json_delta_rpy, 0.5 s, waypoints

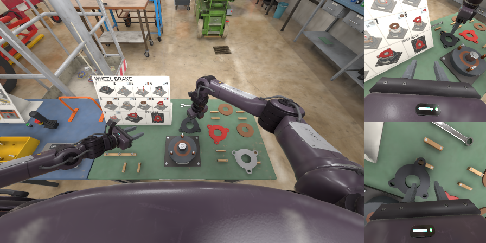R 559 -82 58, 10 0 -100, 49 -87 5, 45. L 430 229 137, 64 -50 -59, -62 -79 0, 46. Base. Head 0 57. Camera 126 2 707, 54 0 -84, 0 -100 0

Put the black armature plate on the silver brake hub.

{"right": {"position": {"x": 3.3, "y": -1.0, "z": -38.5}, "rotation": {"roll": 0.4, "pitch": -1.1, "yaw": -0.5}}, "left": {"position": {"x": 0.0, "y": 0.2, "z": -0.2}, "rotation": {"roll": 0.1, "pitch": 0.0, "yaw": 0.0}}, "base": {"forward": -0.2, "left": 0.1, "turn_left": 0.0}}
